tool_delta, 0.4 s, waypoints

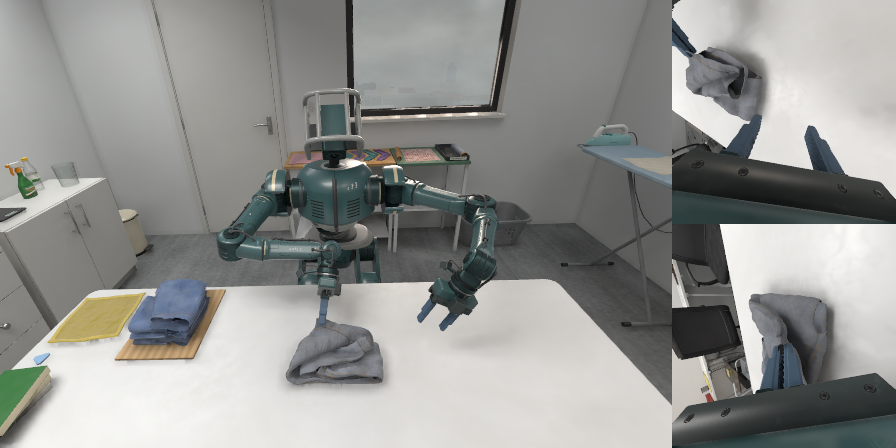R -69 708 742, -14 72 -68, -12 67 73, 3. L 236 664 680, -46 89 1, 89 46 0, 61. Base. Camera 803, -2 46 89, 100 4 0

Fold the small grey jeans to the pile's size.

R489468483491498474501 L500500500 B500500500
